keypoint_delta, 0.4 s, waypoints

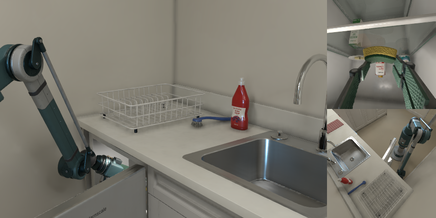R -115 802 1723, 77 52 38, -44 0 90, 73. Camera 1406, 0 25 97, 100 0 0

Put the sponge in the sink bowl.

R459454417497502514494503502
